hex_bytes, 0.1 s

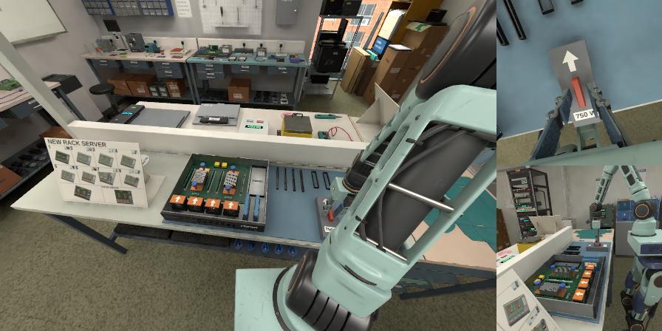R 339 619 321, 0 100 0, 99 0 -14, 33. Base. Head -1 47. Camera 698, 0 73 68, 100 0 0

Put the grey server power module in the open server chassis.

803802821800800800C27800800800800800
